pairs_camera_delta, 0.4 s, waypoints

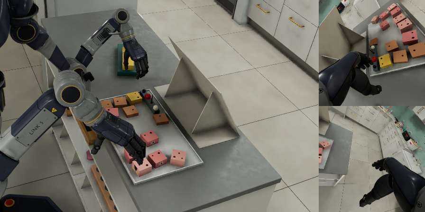R -108 119 1098, -10 77 63, 100 8 6, 96, tips 15 -12 123, 21 106 124, 4 106 125, -13 107 122, -28 104 102. L -115 -149 1831, -9 77 63, -67 -51 53, 66, tips 15 -6 124, 21 -87 126, 4 -87 125, -13 -88 122, -28 -89 109. Base. Camera 1151, 9 -77 -63

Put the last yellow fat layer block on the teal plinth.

R: position x=+0 y=+0 z=+0 rotation rx=+0.1 ry=+0.0 rz=+0.0 | L: position x=+5 y=+74 z=-33 rotation rx=-1.8 ry=+11.6 rz=+9.6 grip=-1 thumb thumb_x=+0 thumb_y=+0 thumb_z=+0 index index_x=+0 index_y=+0 index_z=+0 middle middle_x=+0 middle_y=+0 middle_z=+0 ring ring_x=+0 ring_y=+0 ring_z=+0 little little_x=+0 little_y=+0 little_z=+0 | base forward=+0 left=+0 turn_left=+0.0
